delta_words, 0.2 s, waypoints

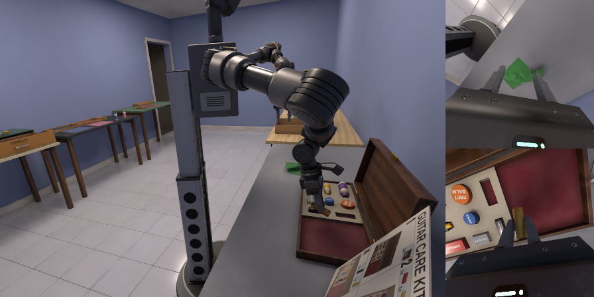R 312 462 687, 26 96 -11, -41 0 -91, 23. L 342 293 1332, 1 100 0, 98 -1 21, 59. Base. Camera 546, -2 32 95, 100 6 0

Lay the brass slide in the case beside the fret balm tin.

R right 85 down 24 away 25 tipnear 9 ccw 4 tipright 22 close 23 L right 0 tipaway 0 B500500500
